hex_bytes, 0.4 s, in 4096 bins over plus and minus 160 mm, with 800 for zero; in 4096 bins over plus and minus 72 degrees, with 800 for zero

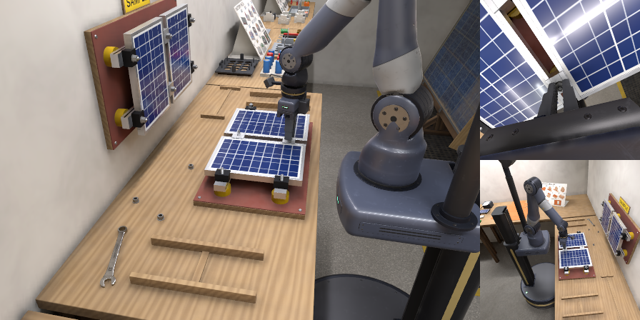R 146 510 984, 0 100 0, 44 0 90, 12. Base. Camera 604, 0 52 86, 100 -1 0

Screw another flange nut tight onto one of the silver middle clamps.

7F780F8088027FE717C12800800800
